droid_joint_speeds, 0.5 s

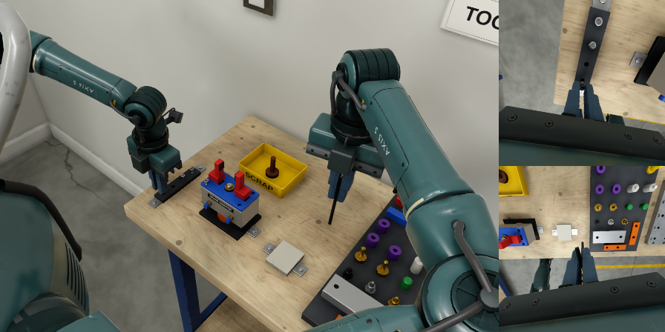R joints 106 39 -93 89 -77 98 -142, 496 -196 223, -2 0 -100, 20 -98 0, 4. L joints 99 41 -116 109 -90 70 -114, 424 172 41, 0 1 -100, 0 -100 -1, 9. Torso joints 399. Base. Camera 57 -368 707, 56 45 -69, 64 -77 2

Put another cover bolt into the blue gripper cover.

[0.00, 0.00, 0.00, 0.00, 0.00, 0.00, 0.00, 1.00, 0.25, -0.25, 0.17, -0.13, 0.35, 0.23, 0.04, 1.00, -0.001, 0.000, 0.000, 0.000]
